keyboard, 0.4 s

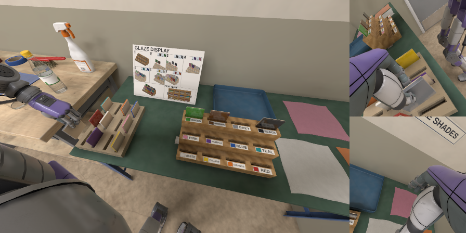R 456 3 171, 0 100 0, 47 0 88, 96, tips 15 -12 123, 21 106 124, 4 106 125, -13 107 122. L -426 399 270, 0 100 0, -98 0 19, 3, tips 15 -36 124, 20 -54 125, 4 -54 125, -12 -53 121. Base. Head 28 52. Camera 544, 0 79 62, 100 0 0

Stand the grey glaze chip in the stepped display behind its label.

L> d68 r34 w9 i2 q5 x3
